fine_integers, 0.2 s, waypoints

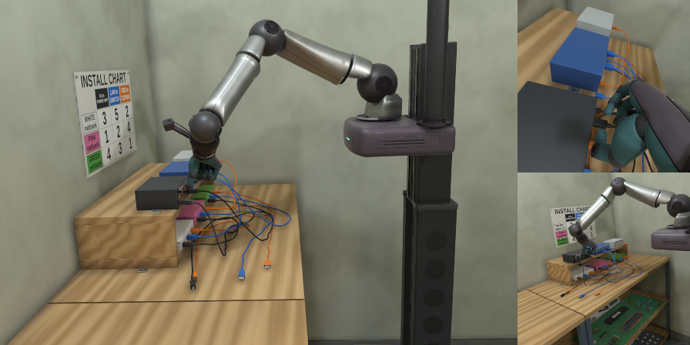R 598 153 171, 37 -10 -92, -18 -98 4, 13, tips 17 28 106, 17 66 108, 6 44 70, -10 40 61, -21 39 55. Base. Camera 341 1432 496, 5 -97 -22, -100 -4 -5
59800,15279,17062,29987,-2664,5955,1261,1689,2758,10627,1728,6649,10773,621,4390,7001,-1005,4044,6138,-2135,3912,5541,0,0,0

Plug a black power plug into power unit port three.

56349,17588,19794,30301,-1156,6035,1207,1712,2729,10640,1705,6619,10763,575,4396,7361,-1005,4040,6319,-2137,3904,5664,-13,1,1
